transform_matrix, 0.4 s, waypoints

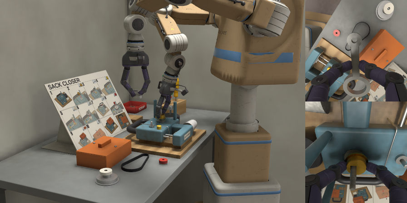R 319 -105 102, 22 -12 -97, 49 87 0, 30, tips 0 -23 146, 0 23 146. L 429 129 243, 0 0 -100, 98 21 0, 6, tips 0 11 145, 0 -12 146. Base. Camera 467 1415 512, -7 -97 -23, -100 8 0
right matrix: -0.845 0.487 0.222 0.319 0.470 0.874 -0.125 -0.105 -0.255 -0.001 -0.967 0.102; gripper: 0.030; thumb: 0.000 -0.023 0.146; index: 0.000 0.023 0.146
left matrix: -0.209 0.978 0.001 0.429 0.978 0.209 -0.005 0.129 -0.005 0.000 -1.000 0.243; gripper: 0.006; thumb: 0.000 0.011 0.145; index: 0.000 -0.012 0.146
base: 0.000 0.000 0.000

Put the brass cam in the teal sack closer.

right matrix: -0.851 0.474 0.225 0.319 0.457 0.881 -0.124 -0.105 -0.257 -0.003 -0.966 0.092; gripper: 0.016; thumb: 0.000 -0.009 0.141; index: 0.000 0.001 0.138
left matrix: -0.209 0.978 0.001 0.429 0.978 0.209 -0.003 0.128 -0.003 0.000 -1.000 0.243; gripper: 0.000; thumb: 0.000 -0.019 0.126; index: 0.000 0.032 0.114
base: 0.000 0.000 0.001
